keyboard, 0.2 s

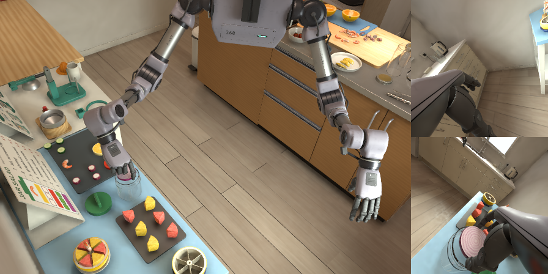R -254 1012 814, 0 100 0, 66 0 -75, 43, tips 16 8 125, 24 87 126, 5 45 63, -12 43 56, -28 41 51. L 533 969 670, 0 100 0, 15 0 99, 96, tips 15 12 123, 26 -105 124, 5 -106 125, -16 -106 122, -40 -102 103. Base. Camera 1144, 3 71 70, 100 -4 0

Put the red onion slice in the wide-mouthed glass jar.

R> f7 x15
